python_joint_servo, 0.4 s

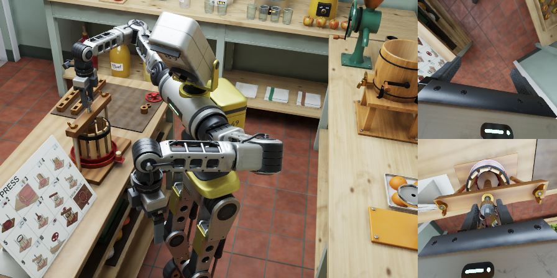R joints 23 99 -14 124 102 -92 -108, 309 -382 290, 0 1 -100, -65 -76 -1, 40. L joints -7 119 20 95 120 -98 14, 366 424 427, 0 0 -100, 0 100 0, 110. Torso joints 482. Base. Camera 635 1168 1273, -39 -70 -60, -89 46 5
right.servo_j([0.399, 1.725, -0.248, 2.164, 1.779, -1.610, -1.880])
right.gripper.move(0.040)
left.servo_j([-0.125, 2.083, 0.357, 1.658, 2.101, -1.714, 0.252])
left.gripper.move(0.110)
torso.move(0.482)
base.move(0.000, 0.000, 0.000)

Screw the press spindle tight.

right.servo_j([0.395, 1.728, -0.246, 2.163, 1.780, -1.607, -1.825])
right.gripper.move(0.000)
